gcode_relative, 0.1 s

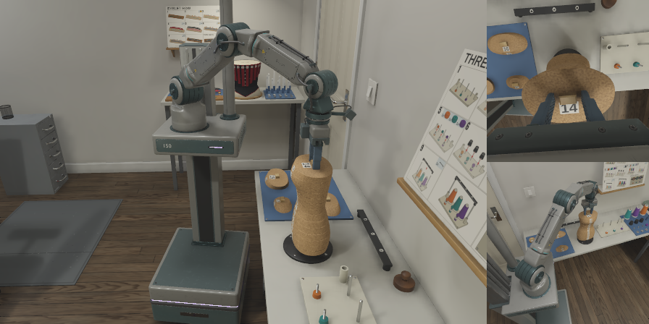R 498 491 302, 0 0 -100, 99 13 0, 44. Base. Camera 1455 407 740, -90 -12 -42, -12 99 -2

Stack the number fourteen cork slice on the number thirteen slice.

G91 G1 X0.0 Y0.1 Z2.0
